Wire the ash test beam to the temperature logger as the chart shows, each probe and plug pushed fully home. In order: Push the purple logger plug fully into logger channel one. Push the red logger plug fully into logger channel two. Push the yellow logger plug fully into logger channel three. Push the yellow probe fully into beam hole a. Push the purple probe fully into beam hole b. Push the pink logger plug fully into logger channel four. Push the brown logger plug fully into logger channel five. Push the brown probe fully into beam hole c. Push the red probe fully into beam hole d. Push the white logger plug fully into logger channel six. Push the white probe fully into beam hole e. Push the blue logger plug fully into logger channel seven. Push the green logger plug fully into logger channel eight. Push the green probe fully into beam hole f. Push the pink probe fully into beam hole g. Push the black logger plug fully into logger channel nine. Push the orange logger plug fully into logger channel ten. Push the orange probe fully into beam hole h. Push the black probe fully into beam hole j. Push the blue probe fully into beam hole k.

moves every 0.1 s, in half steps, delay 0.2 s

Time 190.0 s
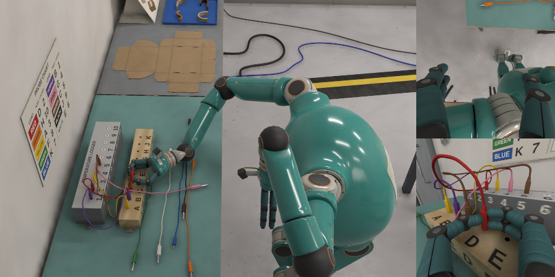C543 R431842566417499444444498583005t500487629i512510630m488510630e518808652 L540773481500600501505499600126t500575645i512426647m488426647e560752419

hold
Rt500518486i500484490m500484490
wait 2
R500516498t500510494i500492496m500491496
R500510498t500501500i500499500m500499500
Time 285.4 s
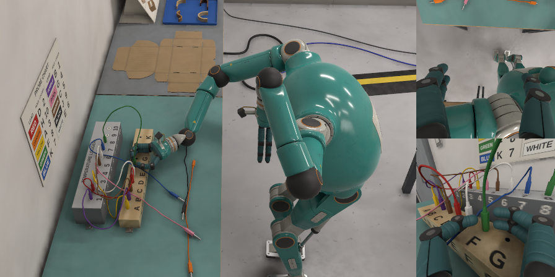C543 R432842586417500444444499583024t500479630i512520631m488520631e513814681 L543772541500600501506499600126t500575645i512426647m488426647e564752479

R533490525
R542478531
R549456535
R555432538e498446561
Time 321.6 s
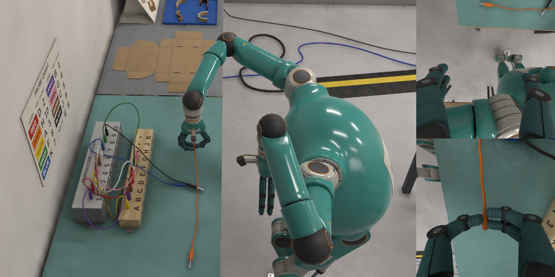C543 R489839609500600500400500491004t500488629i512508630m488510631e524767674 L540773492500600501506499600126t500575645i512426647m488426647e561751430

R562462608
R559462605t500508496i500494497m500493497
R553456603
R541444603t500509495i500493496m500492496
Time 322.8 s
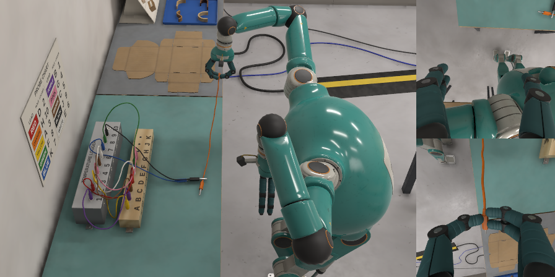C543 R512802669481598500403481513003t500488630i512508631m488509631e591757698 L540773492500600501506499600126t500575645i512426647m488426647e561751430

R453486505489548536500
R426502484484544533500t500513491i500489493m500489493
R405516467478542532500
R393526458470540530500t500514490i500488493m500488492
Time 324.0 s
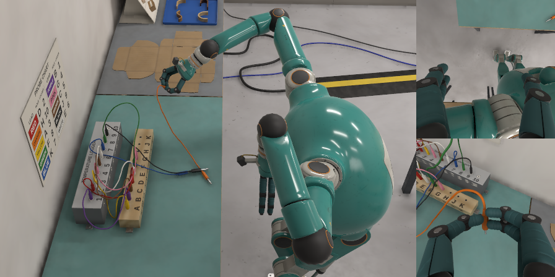C543 R452809651421554472459487590003t500488630i512508631m488509631e565762697 L540773492500600501506499600126t500575645i512426647m488426647e561751430

R386532452464482539500t500518486i500485490m500485490e396582469
R392534455469484536500
R398532455475486533500
R411534452483490529500t500519485i500484489m500484489
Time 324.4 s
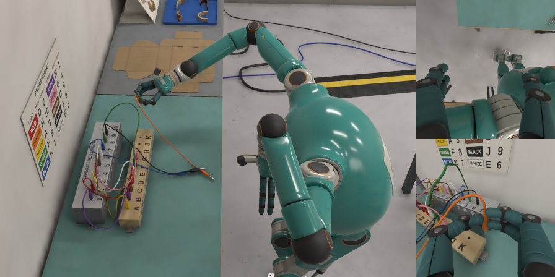C543 R427815641416521451450500586002t500489630i512508631m488509631e543776691 L540773492500600501506499600126t500575645i512426647m488426647e561751430

R421534452486494523500
R432530457492496515500
R445528464496498507500t500520484m500483489
R461520474
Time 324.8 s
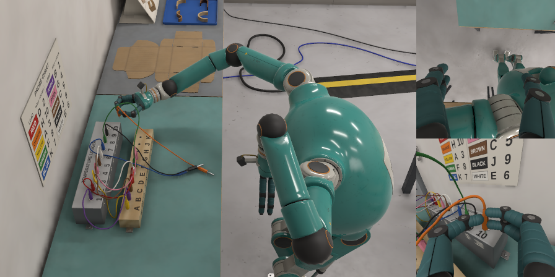C543 R410822631417502444444500583002t500489630i512508631m488509631e526791677 L540773492500600501506499600126t500575645i512426647m488426647e561751430

R475514484
R487504493
R495502497
hold
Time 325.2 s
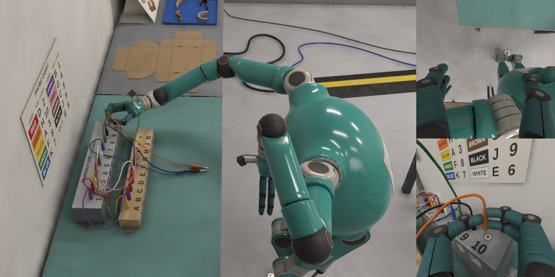C543 R404825627417500444444500583002t500489630i512508631m488509631e520795670 L540773492500600501506499600126t500575645i512426647m488426647e561751430

hold
hold
R498502501501500504500
R497506503
R498508501501500504500
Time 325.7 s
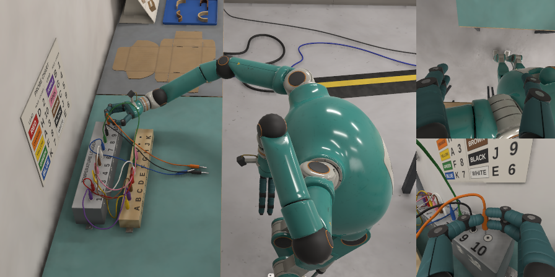C543 R404825627417499444444499583003t500489630i512508631m488509631e520795669 L540773492500600501506499600126t500575645i512426647m488426647e561751430

R498508501
R498508500
R498508500
R500510500
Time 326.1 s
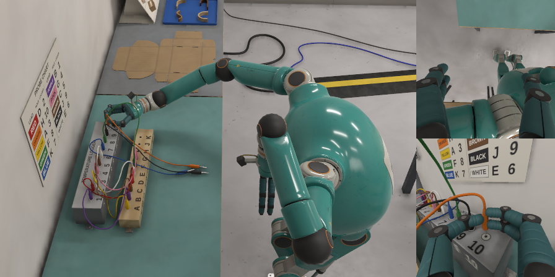C543 R403827627417498444444498583003t500489630i512508631m488509631e519797668 L540773492500600501506499600126t500575645i512426647m488426647e561751430

R500512500
R500514500
R500516500
R500520500500500498500
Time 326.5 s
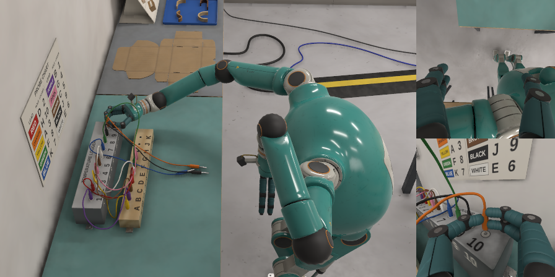C543 R403829627417498444444498583003t500489630i512508631m488509631e519799667 L540773492500600501506499600126t500575645i512426647m488426647e561751430

R500526500
R500526500502500499500
R500528500
R500530500
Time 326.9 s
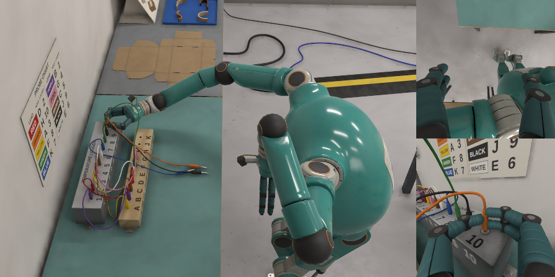C543 R403830627417497444444498583002t500489630i512508631m488509631e519800665 L541773492500600501506499600126t500575645i512426647m488426647e561751430

R500532500
R500526500
hold
hold
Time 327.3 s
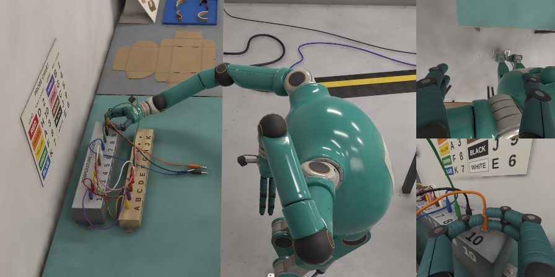C543 R403831627417497444444498583002t500489630i512508631m488509631e518801665 L541773492500600501506499600126t500575645i512426647m488426647e561751430

R500518500t500511493i500491495m500491495
R500510500t500500501i500499500m500499500
R500506500t500498500i500501500m500501500
R500502500t500497500i500503500m500503500
R499498498t500496500i500505500m500504500
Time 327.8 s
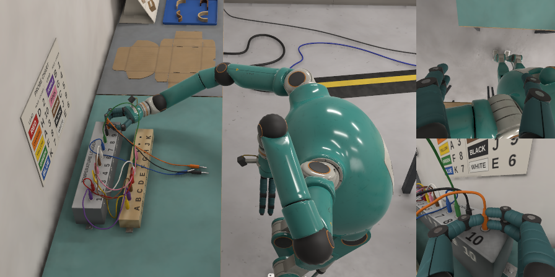C543 R403831627417499444444498583003t500488630i512508631m488509631e519800666 L541773492500600501506499600126t500575645i512426647m488426647e561751430

Rt500492500i500510500m500509500
Rt500492500i500510500m500509500
R502500500t500495499
R509500506i500503500m500503500
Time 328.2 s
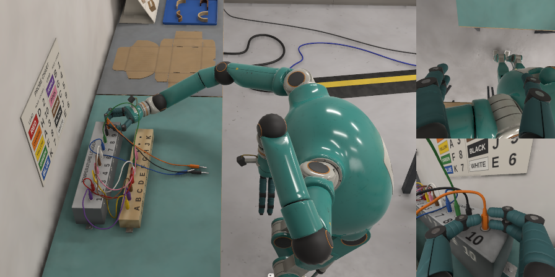C543 R403831627417499444444498583015t500482630i512514631m488515631e519800666 L540773492500600501506499600126t500575645i512426647m488426647e561751430

R519498515
R533488525500500498500t500501500
R546476532503500497500
R557458538506502493500
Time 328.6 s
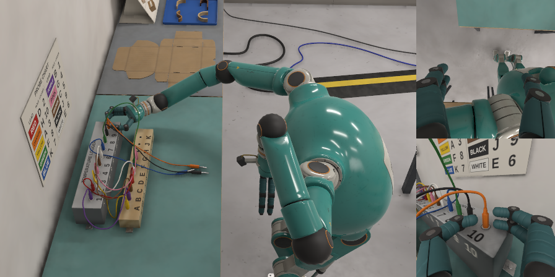C543 R406831629417499444444497583023t500479629i512519631m488519631e523798671 L540773492500600501506499600126t500575645i512426647m488426647e561751430

R565444538511504488500
R573438528519506482500
R584442512524504477500
R593466483530502470500
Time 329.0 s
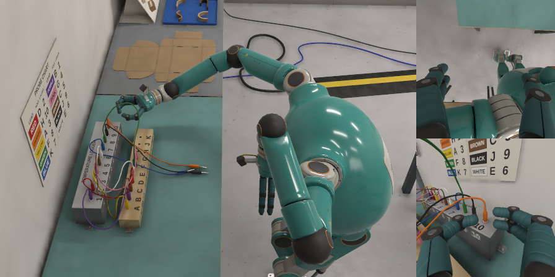C543 R419821637416509447446496584022t500480629i512519631m488519631e537784687 L540773492500600501506499600126t500575645i512426647m488426647e561751430

R601488457535500467500
R606504437540496464500
R608514427543492465500
R608516421547486466500
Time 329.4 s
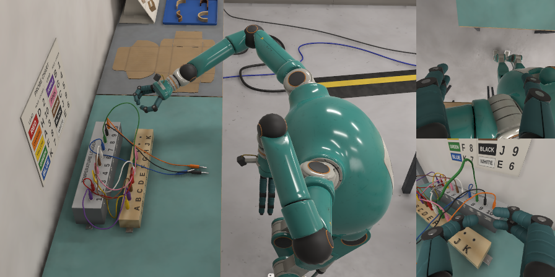C543 R439815632420538454446488583022t500480629i512519631m488519631e550772694 L540773492500600501506499600126t500575645i512426647m488426647e561751430

R605518425549482467500e474466481 Le500500502
R602518426551474467500e458468469
R597518429551468467500
R590516433547462466500
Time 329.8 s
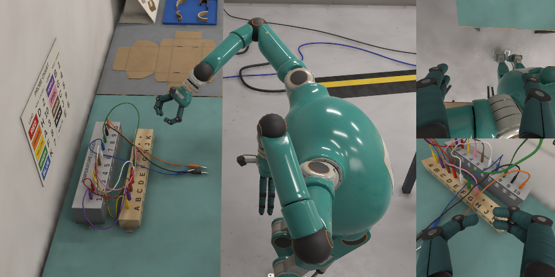C543 R463819616438570466434475570022t500480629i512519631m488519631e546765691 L540773492500600501506499600126t500575645i512426647m488426647e561752430

R583518438543460465500
R574528442539460460500
R564540448534462455500
R552556457528470453500e426510424
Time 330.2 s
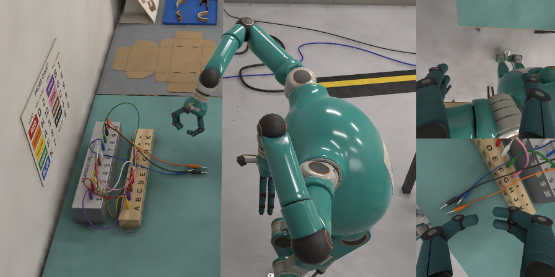C543 R483823603465592481412475540022t500480629i512519631m488519631e532761680 L540773492500600501506499600126t500575645i512426647m488426647e561752430

R541566465521478456500e435520427
R531562475515488464500
R521550482510494476500
R513530491
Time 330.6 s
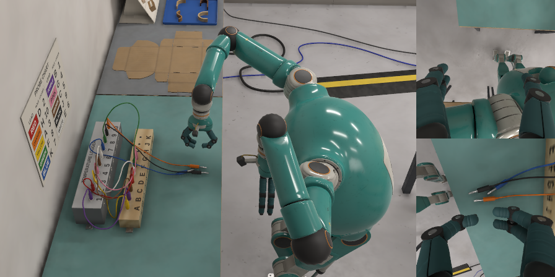C543 R494836595501600495402502518022t500480629i512519631m488519631e518765666 L540773492500600501506499600126t500575645i512426647m488426647e561751430

hold
R500500500500500500500
hold
hold
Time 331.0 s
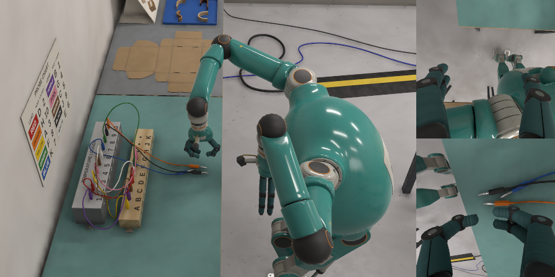C543 R497841593508600499402508516022t500480629i512519631m488519631e516768663 L540773492500600501506499600126t500575645i512426647m488426647e561751430

R500522500
R500544500
R500560502
R500562502
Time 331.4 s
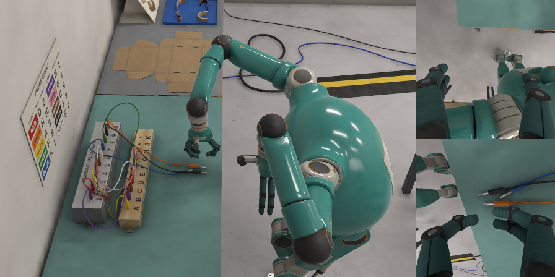C543 R497844593509600499402509516022t500480629i512519631m488519631e515770663 L540773492500600501506499600126t500575645i512426647m488426647e561751430

R501552502
R503536505
R504518517
R505508530
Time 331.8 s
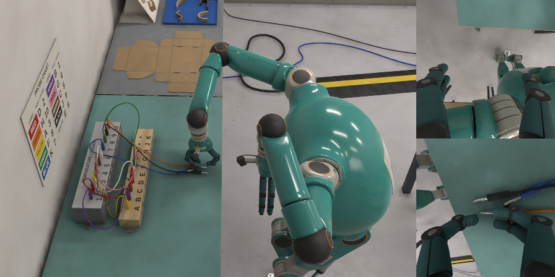C543 R496856593509600499402509516022t500480629i512519631m488519631e514777662 L540773492500600501506499600126t500575645i512426647m488426647e562751430

R506502543e521490532
R507500547i500500499e524488535
R505496532e519490525
R501492513 Le494504501
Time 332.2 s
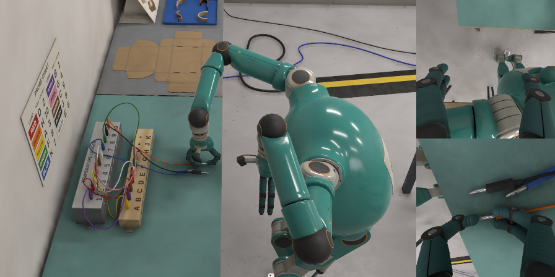C543 R498858601508600499402508516022t500480629i512519631m488519631e519775669 L540773492500600501506499600126t500575645i512426647m488426647e561751430

R500486500
R500480498
R499474498500504500500
R500476500500512500500
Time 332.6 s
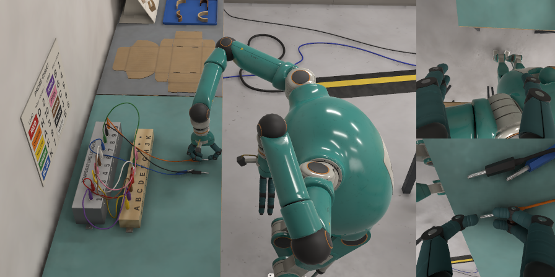C543 R498855603508600499402508516022t500480629i512519630m488519631e520774670 L540773492500600501506499600126t500575645i512426647m488426647e561752430

R498472500501526502500
R498470500503538503500
R494476501503552503500
R489482502503562505500e503482497
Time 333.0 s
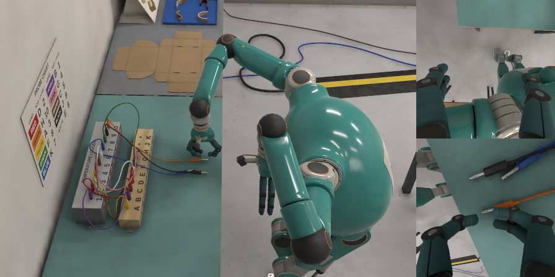C543 R498849603507600498405507530022t500480629i512519630m488519631e521771671 L540773492500600501506499600126t500575645i512426647m488426647e561752430

R485486503505566505500
R483490502503566503500
R483496502503566503500
R481492504503568503500
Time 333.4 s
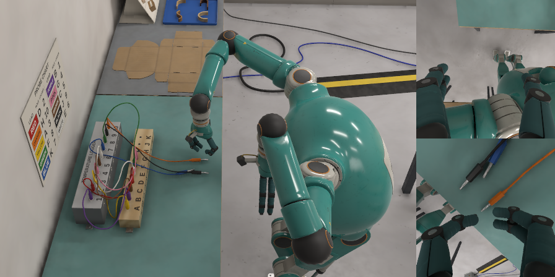C543 R495846604503600499428503569022t500480629i512519630m488519631e521768671 L540773492500600501506499600126t500575645i512426647m488426647e561751430

R481492504501568502500
R481492502501568502500e499488496
R483494502501564502500
R483496502501558502500
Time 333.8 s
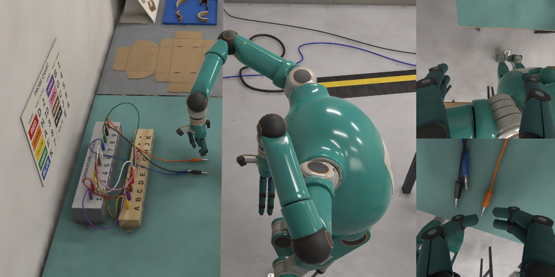C543 R491844604501600499471501596022t500480629i512519630m488519631e521767670 L540773492500600501506499600126t500575645i512426647m488426647e561751430

R487502503502548500500
R492502500502534500500
R498502500500518500500
R500500500500506500500
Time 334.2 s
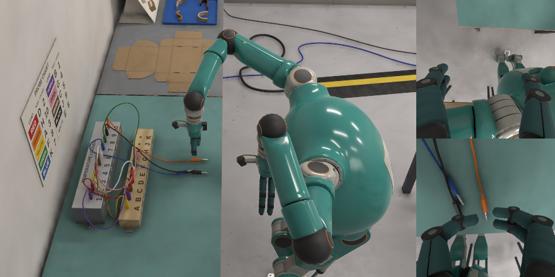C543 R488844605500600500511500599022t500480629i512519630m488519631e521766669 L540773492500600501506499600126t500575645i512426647m488426647e561751430

hold
hold
hold
R499524496500484500500
R498550493500470500500
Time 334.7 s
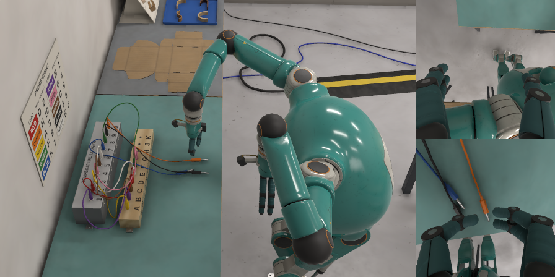C543 R488844605500600500516500599022t500480629i512519630m488519631e521766669 L540773492500600501506499600126t500575645i512426647m488426647e561751430

R497562495500470500500
R499558498500478502500
R500546498e492518492
R500530498500496500500
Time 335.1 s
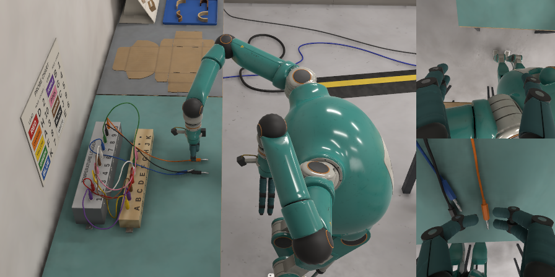C543 R487854604500600500498500600022t500480629i512519630m488519631e518773668 L540773492500600501506499600126t500575645i512426647m488426647e561751430

hold
R500502500
hold
hold
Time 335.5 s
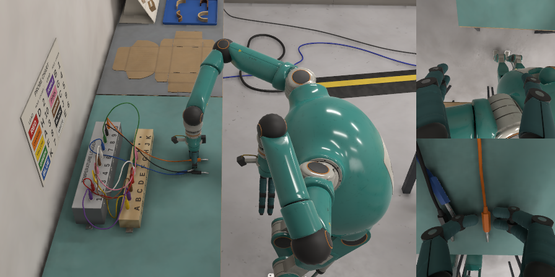C543 R487859603500600500494500600022t500480629i512519630m488519631e517774667 L540773492500600501506499600126t500575645i512426647m488426647e561752430

hold
R500502500t500505500i500495500m500494499
hold
R502502500
Rt500503500i500495500m500495500
Rt500503500i500495500m500495500
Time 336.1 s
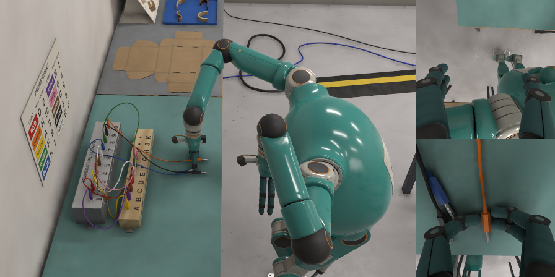C543 R488860604500600500495500600013t500484629i512515630m488514630e517774667 L540773492500600501506499600126t500575645i512426647m488426647e561752430

hold
Rt500502498i500498499m500498499
Rt500510493i500492495m500492495
Rt500517488i500487491m500486491
Rt500517488i500486491m500485491
